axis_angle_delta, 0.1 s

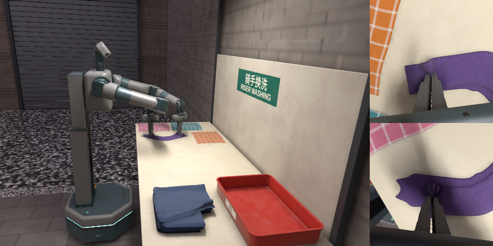R 439 17 31, 0 -1 -100, 84 -54 0, 5. L 689 21 33, 0 0 -100, -90 -43 1, 3. Base. Camera 282 -2088 775, 20 94 -29, 98 -20 4

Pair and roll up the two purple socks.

right position: 0.0 0.9 -0.7; rotation: 0.70 -0.71 0.08 0.2; gripper: 0.3
left position: 0.0 0.9 -0.7; rotation: 0.34 -0.56 0.75 0.1; gripper: 0.0
base: 0.0 0.0 0.0
